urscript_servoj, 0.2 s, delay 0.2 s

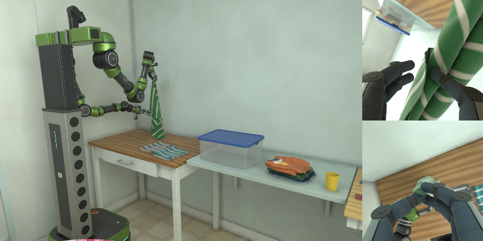R joints -5 41 113 33 -107 130, 662 -124 1298, 43 -5 -90, -33 -94 -11, 0, tips 0 -3 140, 12 6 145, -12 6 144. L joints -17 9 86 32 -31 -116, 626 -98 1020, 26 -95 -18, 88 31 -35, 26, tips 0 22 145, 12 -21 147, -12 -21 147. Torso joints 718. Base. Camera -1059 -1561 1400, 81 55 -20, 56 -83 -2
servoj([-0.0901, 0.7177, 1.9676, 0.5676, -1.8691, 2.2644]) # right
rq_move(255) # right
set_thumb([0.000, -0.003, 0.140]) # right
set_index([0.012, 0.006, 0.145]) # right
set_middle([-0.012, 0.006, 0.144]) # right
servoj([-0.2984, 0.1591, 1.4983, 0.5591, -0.5416, -2.0159]) # left
rq_move(203) # left
set_thumb([0.000, 0.022, 0.145]) # left
set_index([0.012, -0.021, 0.147]) # left
set_middle([-0.012, -0.021, 0.147]) # left
set_torso([0.718])
set_base([0.000, 0.000, 0.0000])

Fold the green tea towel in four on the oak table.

set_thumb([0.000, 0.011, 0.133]) # right
set_index([0.012, -0.009, 0.137]) # right
set_middle([-0.012, -0.008, 0.137]) # right
servoj([-0.2965, 0.1585, 1.4964, 0.5637, -0.5406, -2.0210]) # left
set_index([0.012, -0.020, 0.146]) # left
set_base([0.000, 0.000, -0.0001])
